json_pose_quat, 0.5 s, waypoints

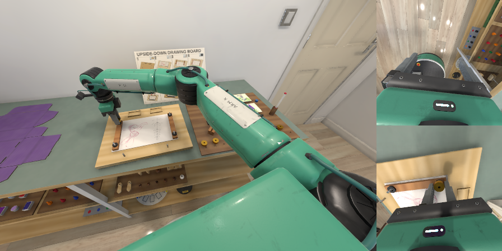R 683 115 59, 0 0 -100, 99 -11 0, 27. L 200 603 44, 0 -1 -100, 98 -19 0, 110. Base. Head -23 46. Camera 127 -29 486, 64 -28 -72, -39 -92 0
{"right": {"position": [0.683, 0.115, 0.059], "rotation": [0.000, -0.745, -0.667, -0.002], "gripper": 0.027}, "left": {"position": [0.200, 0.603, 0.044], "rotation": [0.005, 0.771, 0.637, -0.004], "gripper": 0.110}, "base": [0.000, 0.000, 0.000], "head": [-0.404, 0.797]}

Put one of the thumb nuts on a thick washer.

{"right": {"rotation": [0.000, -0.742, -0.671, -0.001], "gripper": 0.042}}
